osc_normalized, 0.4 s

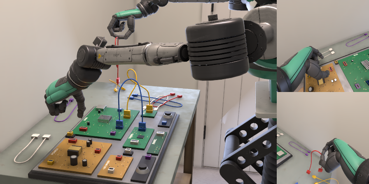R 570 -243 217, 23 32 -92, 92 23 31, 0, tips 18 39 107, 20 51 108, 6 45 63, -10 43 56, -22 42 51. L 544 251 121, 3 -37 -93, -100 -6 -1, 32, tips 15 -14 124, 15 -79 125, 6 -44 74, -10 -40 66, -21 -39 59. Base. Camera 111 1153 514, 25 -91 -32, -97 -26 0

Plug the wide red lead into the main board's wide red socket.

[0.000, 0.000, 0.000, 0.000, 0.000, 0.000, 1.00, 0.000, 0.000, 0.000, 0.000, 0.000, 0.000, 0.000, 0.000, 0.000, 0.000, 0.000, 0.000, 0.000, 0.000, 0.000, 0.000, 0.000, 0.000, 0.000, 0.000, 0.000, 0.32, 0.000, 0.000, 0.000, 0.000, 0.000, 0.000, 0.000, 0.000, 0.000, 0.000, 0.000, 0.000, 0.000, 0.000, 0.000, 0.000, 0.000, 0.000]
